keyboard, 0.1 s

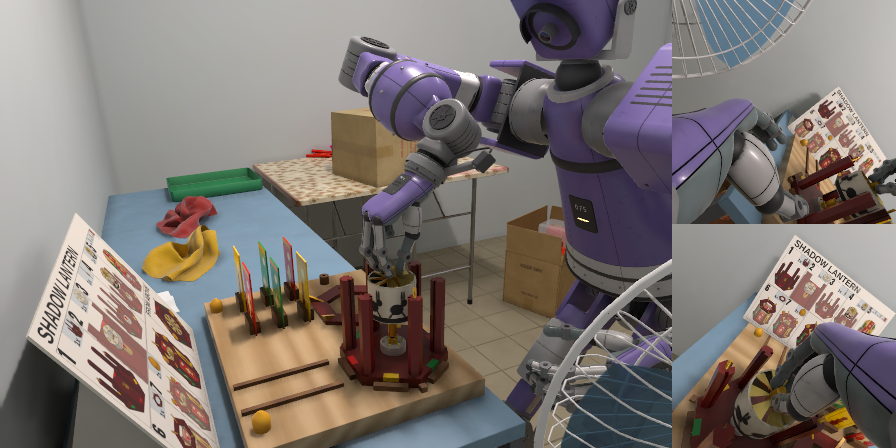R 67 299 669, -4 100 -5, -93 -5 -37, 5, tips 15 35 124, 24 55 126, 6 55 125, -10 43 56. L 252 373 547, -83 7 55, 55 -11 83, 70, tips 15 -4 124, 21 -89 126, 4 -89 125, -12 -90 122. Base. Camera 486, -2 32 95, 100 5 0

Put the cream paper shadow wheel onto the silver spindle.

R> f2 x5 L> x1
